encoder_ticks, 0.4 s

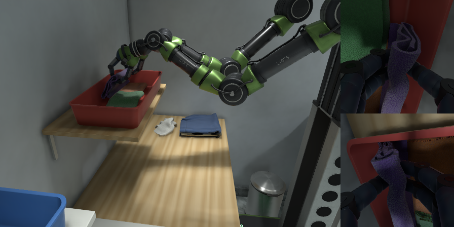R joints -12 39 83 -20 -53 -159, 821 -104 512, 51 0 -86, -86 11 -51, 4, tips 0 -12 145, 12 10 147, -12 8 147. L joints -15 40 81 -20 -53 -162, 823 70 521, 51 0 -86, 86 3 51, 0, tips 0 12 145, 12 -4 147, -12 -3 146. Torso joints 810. Base. Camera 469 963 806, 13 -89 -43, -99 -14 0
1906,2489,2992,1822,1440,242,4,0,-12,145,12,10,147,-12,8,147,1874,2508,2973,1825,1443,208,0,0,12,145,12,-4,147,-12,-3,146,810,0,0,2048

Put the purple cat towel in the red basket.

1901,2447,3038,1839,1368,230,0,0,21,125,12,-17,133,-12,-19,132,1868,2467,3025,1842,1368,196,0,0,-21,124,12,21,131,-12,22,131,810,0,0,2048
